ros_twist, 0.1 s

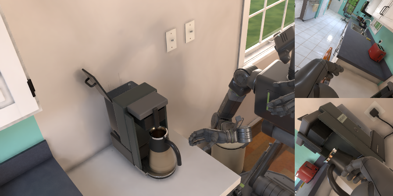R 436 -177 174, 100 5 -1, 5 -100 0, 63, tips 15 8 124, 21 86 125, 4 86 125, -13 86 121, -28 88 109. L 322 62 500, 35 -83 -43, -90 -42 8, 96, tips 15 12 123, 21 -106 124, 4 -106 125, -13 -107 122, -28 -104 102. Camera 1113 455 1115, -46 -66 -59, -77 63 -10

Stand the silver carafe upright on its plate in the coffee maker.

right_twist: {linear: {x: 0.012, y: -0.005, z: 0.004}, angular: {x: 0.00, y: 0.00, z: 0.00}}
right_gripper: {position: 0.063}
right_thumb: {thumb_x: 0.000, thumb_y: 0.000, thumb_z: 0.000}
right_index: {index_x: 0.000, index_y: 0.000, index_z: 0.000}
right_middle: {middle_x: 0.000, middle_y: 0.000, middle_z: 0.000}
right_ring: {ring_x: 0.000, ring_y: 0.000, ring_z: 0.000}
right_little: {little_x: 0.000, little_y: 0.000, little_z: 0.000}
left_twist: {linear: {x: 0.000, y: 0.000, z: 0.000}, angular: {x: 0.00, y: 0.00, z: 0.00}}
left_gripper: {position: 0.096}
left_thumb: {thumb_x: 0.000, thumb_y: 0.000, thumb_z: 0.000}
left_index: {index_x: 0.000, index_y: 0.000, index_z: 0.000}
left_middle: {middle_x: 0.000, middle_y: 0.000, middle_z: 0.000}
left_ring: {ring_x: 0.000, ring_y: 0.000, ring_z: 0.000}
left_little: {little_x: 0.000, little_y: 0.000, little_z: 0.000}
